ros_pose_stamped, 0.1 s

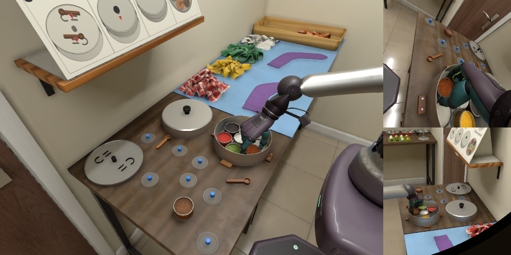R 369 -94 879, 0 -1 -100, 51 86 -1, 34, tips 15 12 124, 15 78 125, 6 45 63, -10 43 56, -22 42 51. Base. Camera 226 444 1465, 44 -60 -67, -82 -57 -3
pose: {position: {x: 0.3693, y: -0.0937, z: 0.8793}, orientation: {x: -0.264, y: -0.964, z: 0.004, w: 0.000}}
gripper: {position: 0.0344}
thumb: {thumb_x: 0.0150, thumb_y: 0.0122, thumb_z: 0.1241}
index: {index_x: 0.0152, index_y: 0.0785, index_z: 0.1254}
middle: {middle_x: 0.0062, middle_y: 0.0447, middle_z: 0.0630}
ring: {ring_x: -0.0105, ring_y: 0.0434, ring_z: 0.0557}
little: {little_x: -0.0219, little_y: 0.0417, little_z: 0.0508}
base: {forward: 0.0000, left: 0.0000, turn_left: 0.000}

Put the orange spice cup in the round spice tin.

pose: {position: {x: 0.3697, y: -0.0943, z: 0.8819}, orientation: {x: -0.264, y: -0.964, z: 0.005, w: 0.001}}
gripper: {position: 0.0389}
thumb: {thumb_x: 0.0150, thumb_y: 0.0082, thumb_z: 0.1241}
index: {index_x: 0.0152, index_y: 0.0825, index_z: 0.1253}
middle: {middle_x: 0.0062, middle_y: 0.0442, middle_z: 0.0634}
ring: {ring_x: -0.0107, ring_y: 0.0431, ring_z: 0.0556}
little: {little_x: -0.0212, little_y: 0.0409, little_z: 0.0516}
